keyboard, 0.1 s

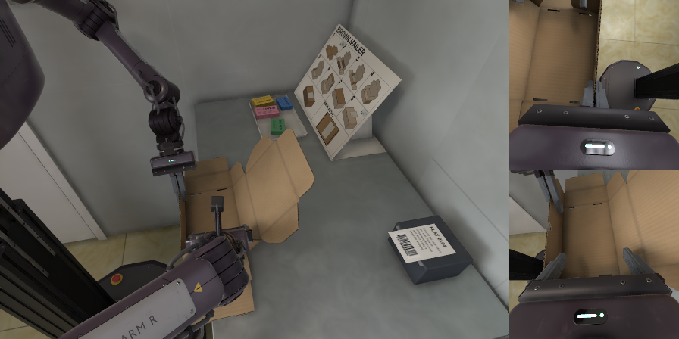R -95 597 383, -13 71 70, 98 0 18, 108. L -214 621 516, 14 82 -55, -98 4 -20, 3. Base. Camera 1456, -2 71 71, 100 2 0

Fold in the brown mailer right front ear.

R> f7 w5 L> x3
